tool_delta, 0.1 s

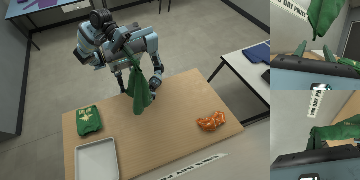R -34 394 370, 60 50 -62, -57 81 10, 3. L 22 932 409, -34 -37 -86, -93 1 37, 57. Base. Camera 1131, -6 87 49, 100 7 0

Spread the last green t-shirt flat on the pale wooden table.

R500500500500500500502 L500500513500500500493 B500500500
